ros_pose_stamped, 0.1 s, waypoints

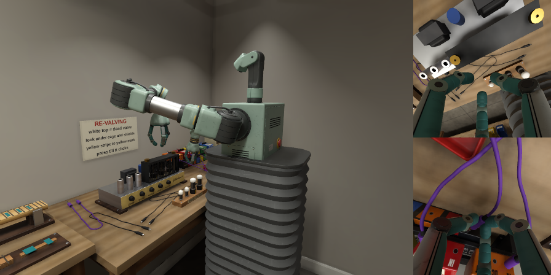R 564 -264 55, 23 -5 -97, 22 98 0, 7, tips 0 -14 145, 8 9 143, -2 8 142. L 454 123 265, 0 0 -100, 4 -100 0, 31, tips 0 24 147, 20 -12 146, -20 -12 146. Base. Camera -316 886 482, 54 -82 -17, -84 -55 1
right_pose: {position: {x: 0.5640, y: -0.2637, z: 0.0552}, orientation: {x: 0.108, y: 0.987, z: -0.013, w: 0.120}}
right_gripper: {position: 0.0068}
right_thumb: {thumb_x: 0.0000, thumb_y: -0.0144, thumb_z: 0.1450}
right_index: {index_x: 0.0081, index_y: 0.0087, index_z: 0.1430}
right_middle: {middle_x: -0.0021, middle_y: 0.0077, middle_z: 0.1421}
left_pose: {position: {x: 0.4543, y: 0.1231, z: 0.2651}, orientation: {x: -1.000, y: -0.018, z: 0.002, w: 0.001}}
left_gripper: {position: 0.0310}
left_thumb: {thumb_x: 0.0000, thumb_y: 0.0238, thumb_z: 0.1468}
left_index: {index_x: 0.0202, index_y: -0.0117, index_z: 0.1465}
left_middle: {middle_x: -0.0202, middle_y: -0.0117, middle_z: 0.1465}
base: {forward: 0.0000, left: 0.0000, turn_left: 0.000}

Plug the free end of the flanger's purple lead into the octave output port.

right_pose: {position: {x: 0.5586, y: -0.2606, z: 0.0966}, orientation: {x: 0.108, y: 0.987, z: -0.013, w: 0.122}}
right_gripper: {position: 0.0224}
right_thumb: {thumb_x: 0.0000, thumb_y: 0.0146, thumb_z: 0.1260}
right_index: {index_x: -0.0199, index_y: -0.0113, index_z: 0.1170}
right_middle: {middle_x: 0.0219, middle_y: -0.0123, middle_z: 0.1171}
left_pose: {position: {x: 0.4542, y: 0.1238, z: 0.2648}, orientation: {x: -1.000, y: -0.014, z: 0.002, w: 0.002}}
left_gripper: {position: 0.0308}
left_thumb: {thumb_x: 0.0000, thumb_y: 0.0239, thumb_z: 0.1470}
left_index: {index_x: 0.0205, index_y: -0.0119, index_z: 0.1466}
left_middle: {middle_x: -0.0205, middle_y: -0.0118, middle_z: 0.1466}
base: {forward: -0.0004, left: -0.0001, turn_left: 0.000}
